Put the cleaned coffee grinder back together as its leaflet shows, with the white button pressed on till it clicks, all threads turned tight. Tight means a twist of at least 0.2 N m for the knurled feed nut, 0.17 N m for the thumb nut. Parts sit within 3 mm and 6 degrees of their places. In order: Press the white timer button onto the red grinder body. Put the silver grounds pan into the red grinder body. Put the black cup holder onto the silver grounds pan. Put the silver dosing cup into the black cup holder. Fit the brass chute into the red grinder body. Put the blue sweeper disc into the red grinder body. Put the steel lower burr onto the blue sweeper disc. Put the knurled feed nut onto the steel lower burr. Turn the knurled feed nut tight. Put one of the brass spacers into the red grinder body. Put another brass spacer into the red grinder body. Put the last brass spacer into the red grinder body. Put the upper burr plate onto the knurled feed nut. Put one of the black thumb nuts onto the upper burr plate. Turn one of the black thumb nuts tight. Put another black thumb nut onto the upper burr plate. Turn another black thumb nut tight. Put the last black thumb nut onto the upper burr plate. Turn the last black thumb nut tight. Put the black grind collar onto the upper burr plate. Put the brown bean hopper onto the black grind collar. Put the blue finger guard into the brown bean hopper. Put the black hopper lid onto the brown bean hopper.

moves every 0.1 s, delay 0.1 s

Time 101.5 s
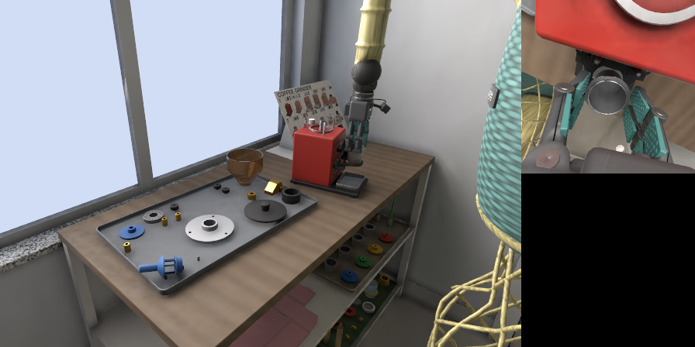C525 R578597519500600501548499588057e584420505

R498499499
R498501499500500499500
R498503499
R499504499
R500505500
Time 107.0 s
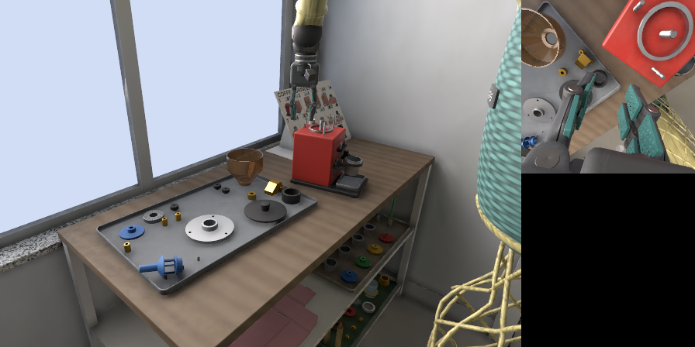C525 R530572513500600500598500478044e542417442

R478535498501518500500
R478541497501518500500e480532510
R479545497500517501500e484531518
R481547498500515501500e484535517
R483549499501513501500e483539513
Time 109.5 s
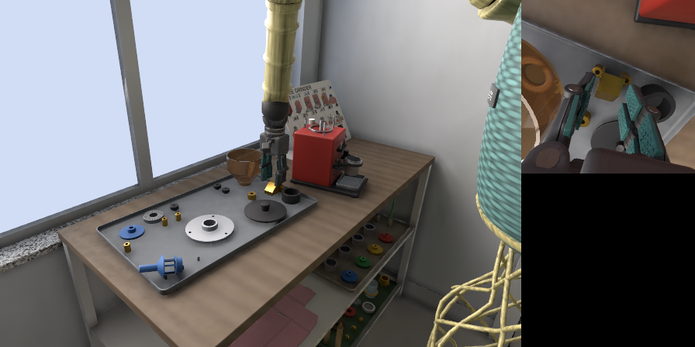C525 R510623507500600500578500437043e521458453

R500505500e500504504
R500505500
R500505500
R500505499
R500504499
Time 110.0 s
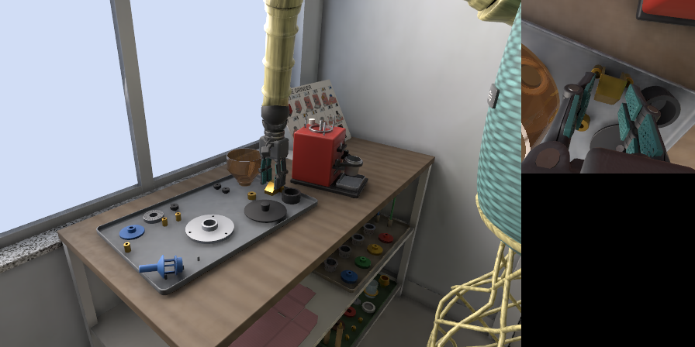C525 R510626507500600500578500437044e520461454

hold
hold
R500499500500500500478
hold
hold
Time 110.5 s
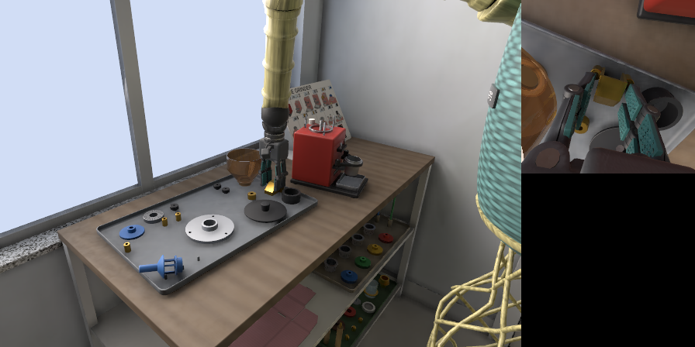C525 R510627507500600500578500437039e520461455

hold
hold
hold
R500489500
R502477500
R507463501500497500500
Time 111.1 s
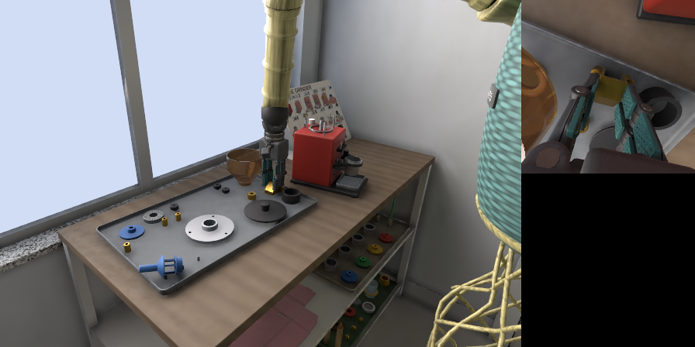C525 R510627507500600500578500437032e520460454

R512454501500494500500e511463487
R513449502500492499500e514459485
R514448502500490499500e517459486
R514447503499489499500e518460485
R515447503499488499500e520461485
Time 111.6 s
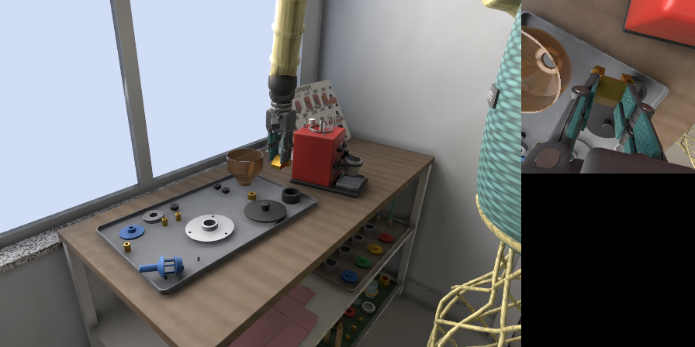C525 R515601508500600501585501447032e528439449

R516448503500486500500e522461486
R518450503500485500500e524462488
R521456504500484499500
R522464504499482499500
R522473505499481499500
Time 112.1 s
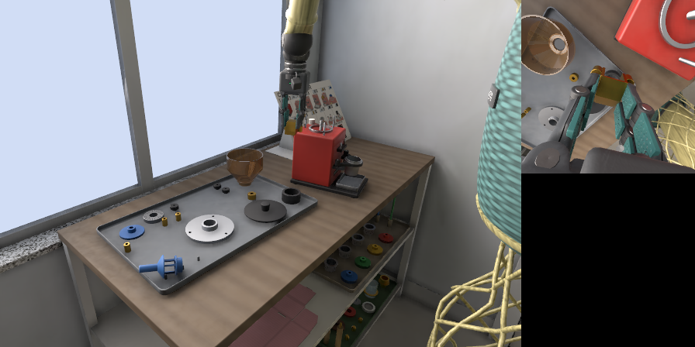C525 R524574510499600501596501471032e541418443

R523480505500481499500
R523485505500481500500
R523489504500482500500
R522493505500482499500
R522496505500481499500
